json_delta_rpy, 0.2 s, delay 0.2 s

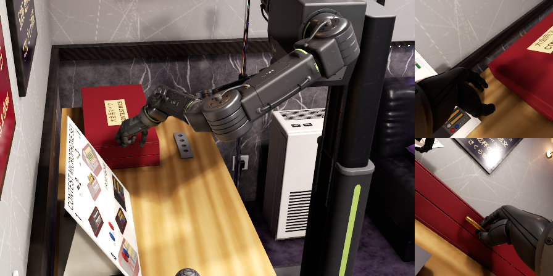R 436 -372 58, 77 3 -64, 64 2 77, 0, tips 12 37 103, 22 41 105, 3 38 102, -8 36 47, -18 35 43. L 534 -56 131, -2 -24 -97, -98 20 -3, 35, tips 12 -16 104, 20 -63 105, 5 -63 105, -8 -34 55, -18 -33 50. Base. Camera 621 1373 911, -19 -86 -47, -98 19 3

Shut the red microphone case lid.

{"right": {"position": {"x": 0.6, "y": -0.6, "z": -0.7}, "thumb": {"thumb_x": -1.9, "thumb_y": -15.5, "thumb_z": 8.9}, "index": {"index_x": 4.5, "index_y": 11.5, "index_z": 5.8}, "middle": {"middle_x": -1.1, "middle_y": 3.6, "middle_z": 3.1}}, "left": {"position": {"x": -7.8, "y": 7.9, "z": 1.9}, "rotation": {"roll": 0.4, "pitch": -1.0, "yaw": 0.5}, "grip": 0.47, "thumb": {"thumb_x": -0.1, "thumb_y": 1.7, "thumb_z": 0.0}, "middle": {"middle_x": 0.0, "middle_y": -0.9, "middle_z": 0.0}}}
